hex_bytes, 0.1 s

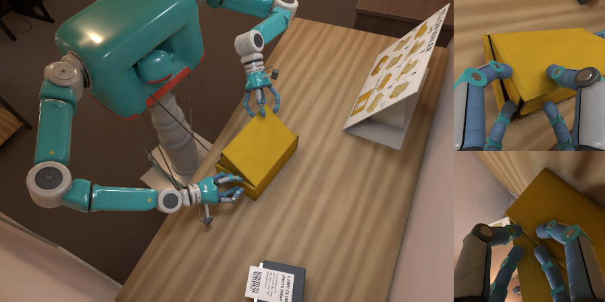R -68 851 430, 87 35 35, -37 -1 93, 24, tips 0 -20 123, 20 0 123, 0 18 122, -19 0 123. L 27 788 652, 15 70 -69, -13 -68 -72, 53, tips 0 34 123, 34 0 124, 0 -33 124, -33 0 123. Base. Camera 939, -10 83 54, 99 12 0

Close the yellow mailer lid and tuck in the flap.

800800800800800800C3A80080080080080080080080C8038008008007CF7BE81880E8B48339568008008008008008008007F67F3800800800800800800
